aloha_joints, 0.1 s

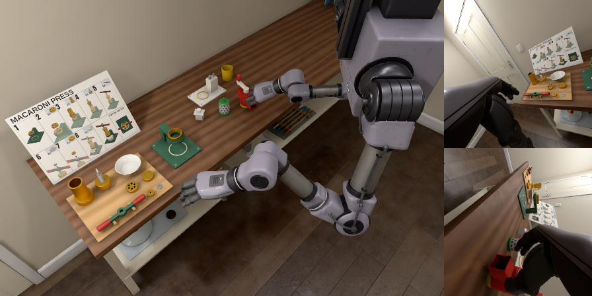R joints -35 5 121 -13 -31 -38, 335 -344 903, 41 -58 -71, 82 57 1, 53, tips 15 13 124, 24 81 125, 5 81 125, -11 40 67, -27 38 60. L joints -2 16 135 12 -78 14, 471 297 1083, 28 -8 -96, -96 -2 -28, 96, tips 15 12 123, 26 -105 124, 5 -106 125, -16 -106 122, -40 -102 103. Torso joints 641. Base. Camera 350 791 1854, 8 -65 -75, -100 -9 -3
[-0.032, 0.274, 2.348, 0.208, -1.360, 0.251, 1.00, 0.015, 0.012, 0.123, 0.026, -0.105, 0.124, 0.005, -0.106, 0.125, -0.016, -0.106, 0.122, -0.040, -0.102, 0.103, -0.618, 0.083, 2.113, -0.232, -0.547, -0.658, 0.56, 0.015, 0.013, 0.124, 0.024, 0.081, 0.125, 0.005, 0.081, 0.125, -0.011, 0.040, 0.067, -0.027, 0.038, 0.060, 0.641, 0.000, 0.000, 0.000]

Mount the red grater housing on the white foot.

[-0.032, 0.273, 2.348, 0.208, -1.360, 0.251, 1.00, 0.015, 0.012, 0.123, 0.026, -0.105, 0.124, 0.005, -0.106, 0.125, -0.016, -0.106, 0.122, -0.040, -0.102, 0.103, -0.596, 0.113, 2.032, -0.250, -0.493, -0.606, 0.56, 0.015, 0.013, 0.124, 0.024, 0.081, 0.125, 0.005, 0.081, 0.125, -0.012, 0.040, 0.066, -0.027, 0.038, 0.060, 0.641, 0.000, 0.000, 0.000]
